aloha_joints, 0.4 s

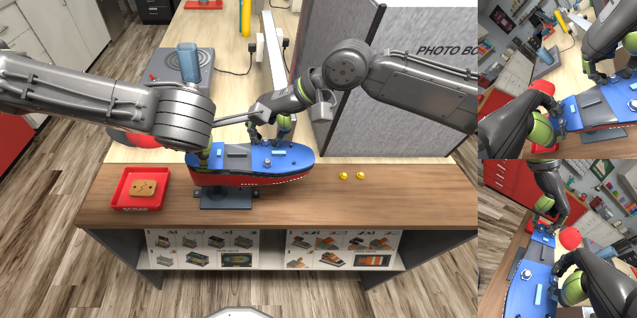R joints 88 42 -85 103 97 -56 -11, 476 -63 1006, 1 3 -100, 34 94 3, 24, tips 15 27 124, 24 66 126, 7 66 126, -10 40 66, -22 39 59. L joints 107 28 -102 126 64 -92 113, 423 76 1011, 3 1 -100, -97 -25 -3, 24, tips 15 -27 125, 23 -66 126, 6 -67 125, -10 -40 66, -21 -39 59. Torso joints 423. Base. Head 0 50. Camera 100 -1 1387, 64 0 -77, 0 -100 0
[1.870, 0.491, -1.789, 2.202, 1.111, -1.611, 1.970, 0.25, 0.015, -0.027, 0.125, 0.023, -0.066, 0.126, 0.006, -0.067, 0.125, -0.010, -0.040, 0.066, -0.021, -0.039, 0.059, 1.544, 0.730, -1.477, 1.789, 1.690, -0.982, -0.197, 0.25, 0.015, 0.027, 0.124, 0.024, 0.066, 0.126, 0.007, 0.066, 0.126, -0.010, 0.040, 0.066, -0.022, 0.039, 0.059, 0.423, 0.000, 0.000, 0.000, -0.001, 0.872]

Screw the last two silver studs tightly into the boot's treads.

[2.001, 0.174, -1.955, 1.864, 1.601, -1.785, 2.654, 0.26, 0.015, -0.026, 0.125, 0.023, -0.067, 0.125, 0.006, -0.067, 0.125, -0.010, -0.040, 0.066, -0.021, -0.039, 0.059, 1.441, 0.591, -1.321, 1.500, 1.980, -1.304, -0.912, 0.26, 0.014, 0.027, 0.124, 0.024, 0.066, 0.126, 0.007, 0.066, 0.126, -0.010, 0.041, 0.065, -0.021, 0.039, 0.060, 0.422, 0.000, 0.000, 0.000, 0.000, 0.872]
